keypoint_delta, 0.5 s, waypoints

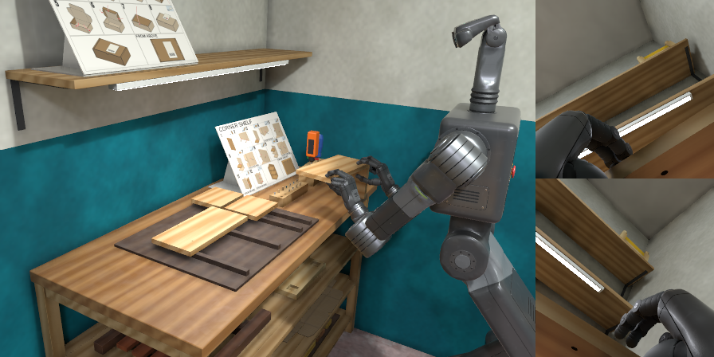R 372 548 1671, -82 0 57, 2 -100 2, 38, tips 15 20 125, 23 73 125, 6 73 126, -10 40 66, -21 39 59. L 237 541 1532, -74 -10 66, -8 100 6, 11, tips 15 -34 123, 23 -61 124, 6 -59 125, -10 -43 56, -22 -42 51. Base. Camera 689, 1 34 94, 100 -3 0

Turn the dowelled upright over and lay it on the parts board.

R483499511501503501501494500t500500500i500500500m500500500r500500500l500500500 L501489499502510501497531504t504475490i500502500m499517491r500500500l500500500 B500500500
